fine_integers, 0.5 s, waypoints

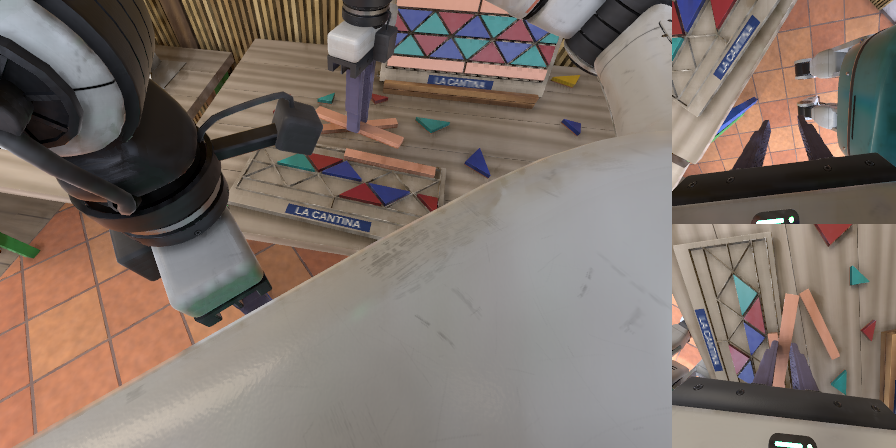R 475 -294 942, 0 -1 -100, 47 -88 1, 22. L 262 -1 970, 0 0 -100, -100 -5 0, 51. Base. Camera 128 -35 1269, 44 -27 -86, -52 -86 0
47536,-29357,94245,30403,7610,-22,2213,26191,-65,96960,22692,-21684,-45,5062,0,0,0

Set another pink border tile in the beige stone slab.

45471,-15319,92179,29534,10737,8,19,26176,-64,96966,22692,-21687,-24,5062,5,-7,1
